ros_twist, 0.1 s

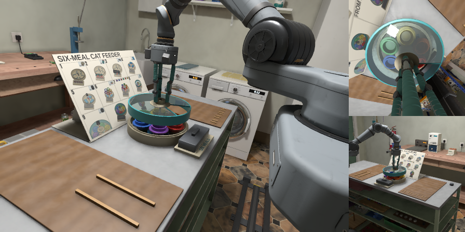R 548 -297 148, -6 6 -100, -30 -95 -4, 37. Base. Camera 208 408 409, 33 -86 -39, -90 -41 13

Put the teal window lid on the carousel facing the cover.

twist: {linear: {x: -0.016, y: 0.009, z: -0.059}, angular: {x: 0.00, y: 0.00, z: 0.09}}
gripper: {position: 0.028}
cmd_vel: {linear: {x: 0.000, y: 0.000}, angular: {z: 0.00}}
